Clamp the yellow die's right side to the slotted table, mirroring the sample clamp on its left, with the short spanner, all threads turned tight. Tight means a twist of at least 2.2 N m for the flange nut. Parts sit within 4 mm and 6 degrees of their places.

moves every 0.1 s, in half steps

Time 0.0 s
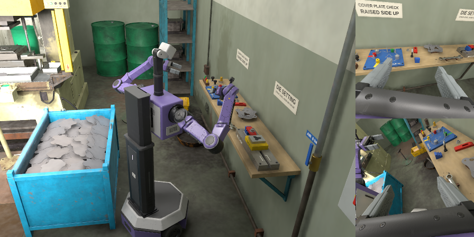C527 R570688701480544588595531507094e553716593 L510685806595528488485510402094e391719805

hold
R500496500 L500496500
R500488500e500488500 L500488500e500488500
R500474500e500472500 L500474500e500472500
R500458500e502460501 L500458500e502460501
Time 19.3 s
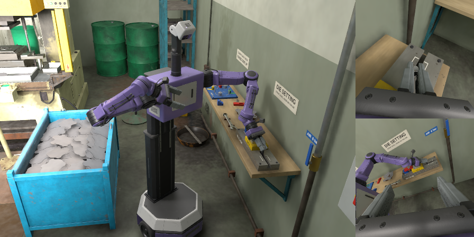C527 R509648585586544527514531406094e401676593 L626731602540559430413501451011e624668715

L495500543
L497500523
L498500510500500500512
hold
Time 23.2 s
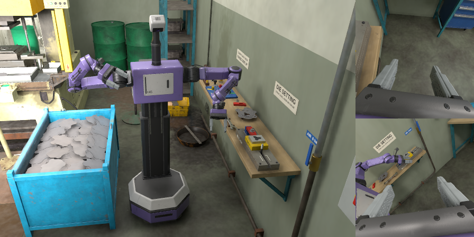C527 R425647647588544480464531412094e339676703 L560718629494568427400500509071e604670744

B445504435
B451503442
L503500499 B459502450
B467502461
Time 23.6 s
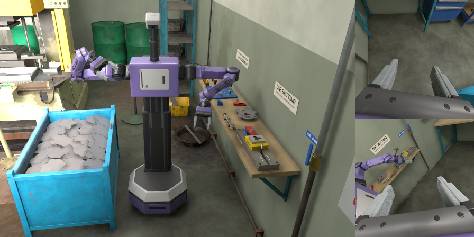C527 R407647676583544465450531419094e331676748 L538718636482568429403500525071e599670740

R504502491 L504504495 B476501471
B486501483
R506502491 L505504498 B494501495
B493501502
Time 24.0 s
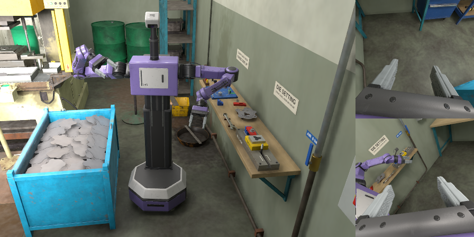C527 R404647683581544462446531421094e330676763 L533718638479568430404500529071e597670741

B484501508
R500498504 B472500515
B461500523
B451499528
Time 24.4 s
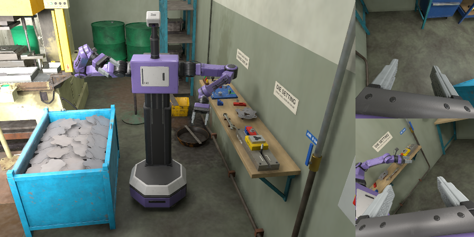C527 R408648693583544465450531419094e331675769 L538718654481568429403500525071e599670756

L501496507 B444499531
R502500501 B439498536
B435498537
B432497538
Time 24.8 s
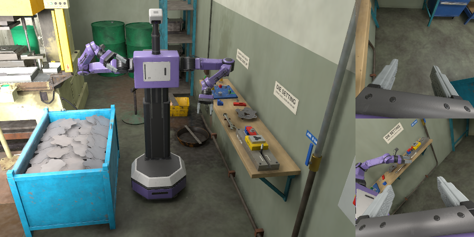C527 R416648715586544473458531415094e331675782 L549718688488568428401500516071e599670794

B432497537
L501498503 B434497536
B437498533
B442498530
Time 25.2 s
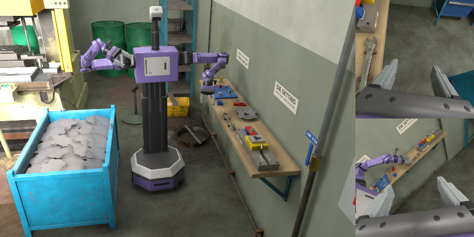C527 R422647739588544482467531411094e331675797 L557718726496568427400500506071e596670837

B449498526
B457498522
L500502496 B467499516
R498502495 L499502493 B477499510
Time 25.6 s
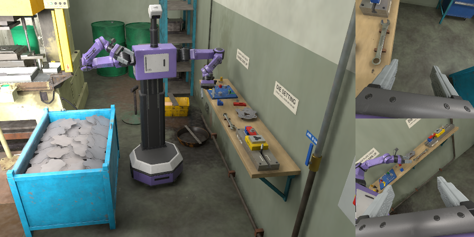C527 R424647754589544488472531409094e329675806 L560718750501568426400500499071e591670865

R499502493 B488499504
hold
hold
hold
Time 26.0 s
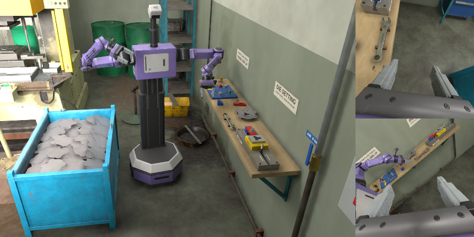C527 R424648754589544488473531409094e329676808 L560718750501568427400500499071e590670868

hold
hold
L504502510 B500500500
L513508521502500501500
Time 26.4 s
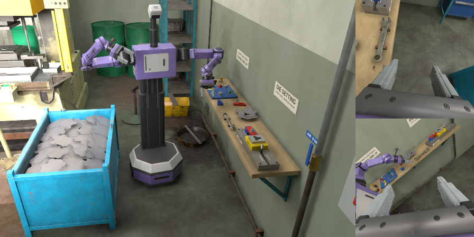C527 R423647755589544488473531409094e329676808 L560718751501568427400500499071e590670869

L529518540506502500500
L543524563509502499500
L558530586511504500500
L565536600513504499500
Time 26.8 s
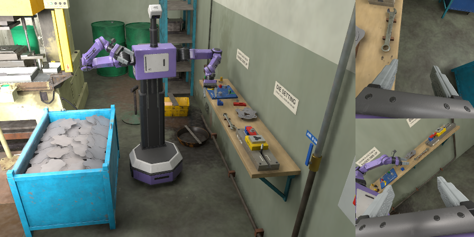C527 R424648754589544488473531409094e329676808 L567722762500571430400500500071e587674879

L572538605515504500500
L571540607515504500500
L573540607515504500500
L573540607515504500500
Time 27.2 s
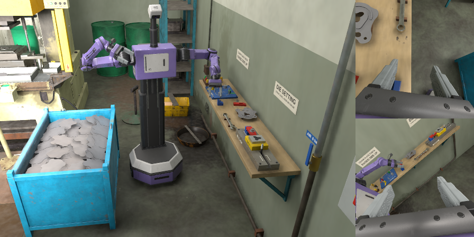C527 R424648754589544488473531409094e329676808 L579729779499577436400500502071e579679896

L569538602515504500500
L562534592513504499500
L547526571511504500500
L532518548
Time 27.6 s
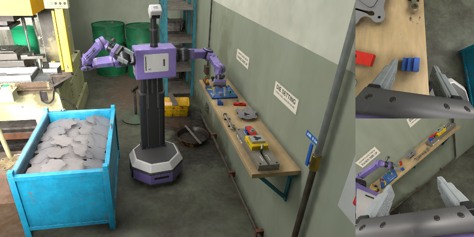C527 R424647755589544488473531409094e329676808 L589734793497581441400500505071e571680906

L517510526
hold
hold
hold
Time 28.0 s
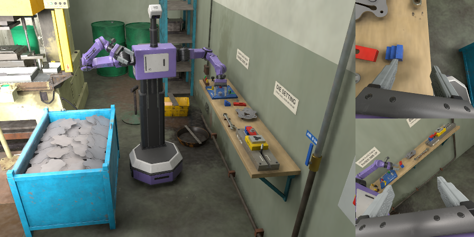C527 R424648755589544488473531409094e329676808 L590735795497582442400500505071e570680908

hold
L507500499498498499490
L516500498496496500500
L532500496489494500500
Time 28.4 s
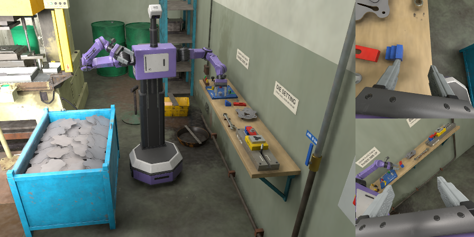C527 R423648755589544488473531409094e329676808 L591735795498581441400500504061e570680908

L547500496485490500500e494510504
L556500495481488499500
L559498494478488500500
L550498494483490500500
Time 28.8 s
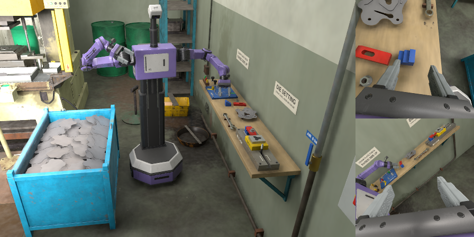C527 R424648755589544488473531409094e329676808 L600735794502574433400500498061e568682908

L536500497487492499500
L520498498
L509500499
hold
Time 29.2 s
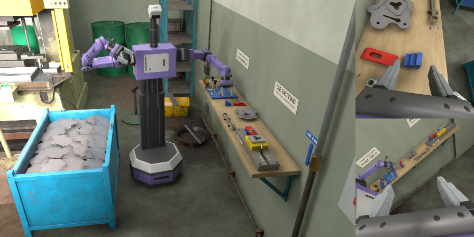C527 R424647755589544488473531409094e329676808 L604735794504571430400500495061e568684908

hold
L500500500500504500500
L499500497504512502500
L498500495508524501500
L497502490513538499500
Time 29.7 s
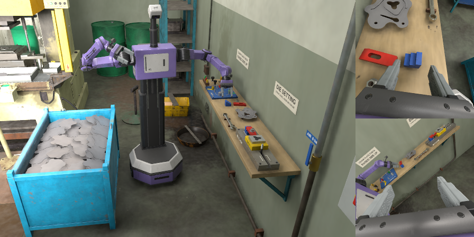C527 R423647755589544488473531409094e329676808 L604735794500573431400500500061e569684907

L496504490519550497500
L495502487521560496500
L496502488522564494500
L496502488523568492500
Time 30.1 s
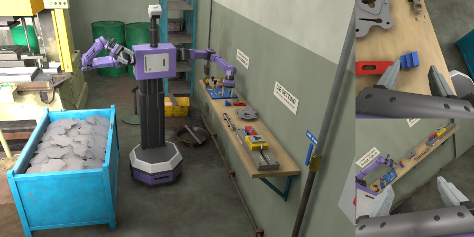C527 R424647755589544488473531409094e329676808 L603735792482580442405501531061e577680898

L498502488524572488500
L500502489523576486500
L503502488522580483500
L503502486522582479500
